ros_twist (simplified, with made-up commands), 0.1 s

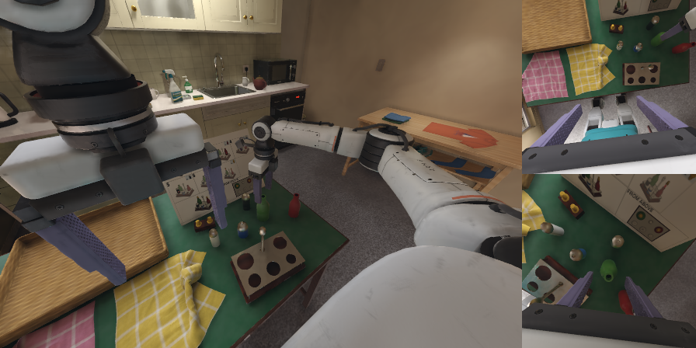R 533 -341 145, 1 0 -100, 45 -89 0, 76. L 325 -32 377, 0 0 -100, 0 -100 0, 128. Base. Head -35 37. Camera 141 -50 604, 65 -46 -60, -58 -81 0

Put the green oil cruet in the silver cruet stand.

right_twist: {linear: {x: -0.004, y: 0.002, z: -0.026}, angular: {x: 0.00, y: 0.00, z: 0.00}}
right_gripper: {position: 0.076}
left_twist: {linear: {x: 0.000, y: 0.000, z: 0.000}, angular: {x: 0.00, y: 0.00, z: 0.00}}
left_gripper: {position: 0.128}
cmd_vel: {linear: {x: 0.000, y: 0.000}, angular: {z: 0.00}}
head: {pan: 0.00, tilt: 0.00}
